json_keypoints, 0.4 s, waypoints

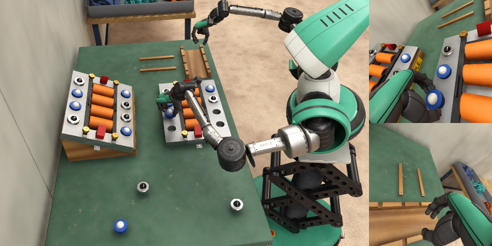R 583 -441 140, 0 0 -100, 96 -27 0, 27, tips 14 25 124, 24 68 126, 6 67 126, -10 40 65, -21 39 59. L 630 20 57, 1 0 -100, -87 50 -1, 39, tips 16 -18 124, 24 -73 126, 6 -73 125, -10 -43 56, -22 -42 51. Base. Camera 319 1083 1061, 16 -70 -70, -98 -22 0
{"right": {"points": [582.3, -441.0, 259.7, 559.9, -434.7, 139.6, 605.3, -447.6, 139.7], "thumb": [14.4, 25.4, 124.4], "index": [24.0, 67.8, 125.5], "middle": [6.3, 67.5, 125.6], "ring": [-9.6, 40.2, 65.5], "little": [-21.5, 39.3, 59.3]}, "left": {"points": [629.2, 20.6, 177.0, 604.0, 34.9, 56.8, 655.6, 5.3, 57.2], "thumb": [15.8, -18.4, 124.4], "index": [24.3, -73.1, 125.7], "middle": [6.3, -72.7, 125.5], "ring": [-10.0, -42.8, 56.0], "little": [-21.9, -41.9, 50.7]}, "base": [0.0, 0.0, 0.000]}

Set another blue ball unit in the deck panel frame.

{"right": {"points": [582.3, -440.8, 259.8, 559.9, -434.5, 139.8, 605.1, -447.3, 139.9], "thumb": [14.3, 25.4, 124.4], "index": [24.2, 67.8, 125.5], "middle": [6.3, 67.4, 125.6], "ring": [-9.6, 40.2, 65.6], "little": [-21.3, 39.3, 58.7]}, "left": {"points": [629.0, 21.5, 164.1, 610.6, 31.9, 44.0, 648.9, 10.0, 44.3], "thumb": [16.6, -33.8, 121.4], "index": [23.2, -65.0, 124.4], "middle": [6.2, -65.6, 123.5], "ring": [-10.2, -42.2, 55.9], "little": [-21.5, -41.9, 50.6]}}
